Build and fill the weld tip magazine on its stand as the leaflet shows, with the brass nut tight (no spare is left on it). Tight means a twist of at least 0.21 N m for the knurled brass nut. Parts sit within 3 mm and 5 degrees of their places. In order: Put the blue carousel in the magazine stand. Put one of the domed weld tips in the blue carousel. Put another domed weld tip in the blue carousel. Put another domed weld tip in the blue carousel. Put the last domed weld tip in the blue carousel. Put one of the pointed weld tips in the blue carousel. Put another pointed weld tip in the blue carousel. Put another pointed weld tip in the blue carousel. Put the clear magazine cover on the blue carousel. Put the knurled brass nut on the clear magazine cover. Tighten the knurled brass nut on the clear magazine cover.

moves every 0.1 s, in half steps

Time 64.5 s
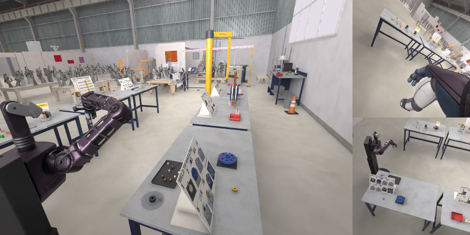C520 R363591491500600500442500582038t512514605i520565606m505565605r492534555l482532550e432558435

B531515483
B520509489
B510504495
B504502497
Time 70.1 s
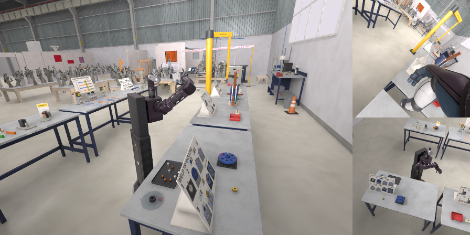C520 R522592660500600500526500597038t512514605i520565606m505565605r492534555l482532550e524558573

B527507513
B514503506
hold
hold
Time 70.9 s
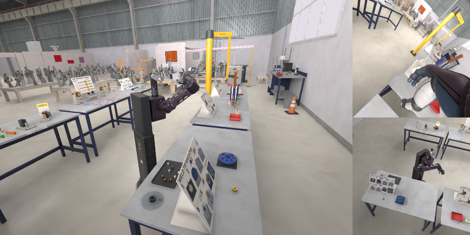C520 R527591669500600500523500597038t512514605i520565606m505565605r492534555l482532550e531558581

hold
hold
R496498503502500501500
R494496506504502505500
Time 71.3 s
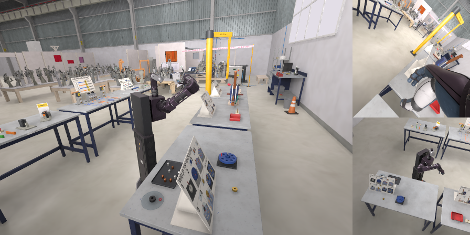C520 R527591669500600500523500597038t512514605i520565606m505565605r492534555l482532550e531558581

R489490512511502513500
R482482515519504522500e516524493
R478472519528506532500e521536487
R478462519534510542500e523544483
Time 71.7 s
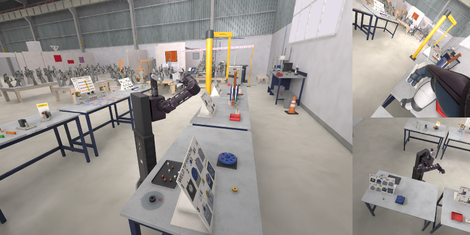C520 R524589672489599510526493596038t512514605i520565606m505565605r492534555l482532550e533562579

R479448518540512552500e522550478
R482432511545514559500e522558473
R488416500549514569500e519564470
R501400487553516578500e516572463
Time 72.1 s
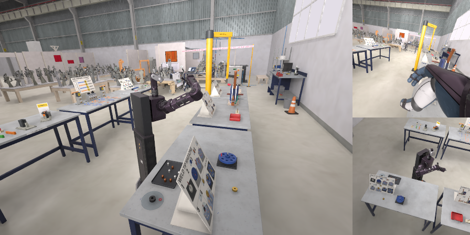C520 R519574675452577542542478588038t512514605i520565606m505565605r492534555l482532550e537572575

R519386467558518585500e508576454
R539376444561518592500e498578446
R555372419563516595500e488576440
R571370391566514599500e478574437
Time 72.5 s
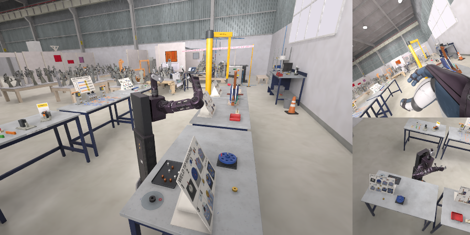C520 R524551668430524567564478574038t512514605i520565606m505565605r492534555l482532550e538587565

R581376364568512596500e463562431
R584386343571510590500e452554427
R577396326575510579500e442538428
R567408320575512563500e435522431
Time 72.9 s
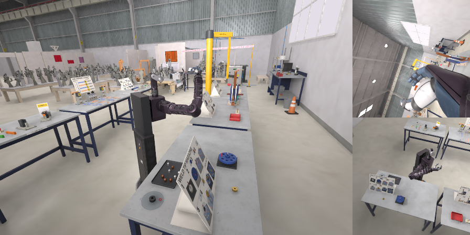C520 R543522635450440563580495559038t512514605i520565606m505565605r492534555l482532550e529598551

R552422330567522540500
R537434349558532519500e437494453
R518438370548542500500
R494442396536550481500
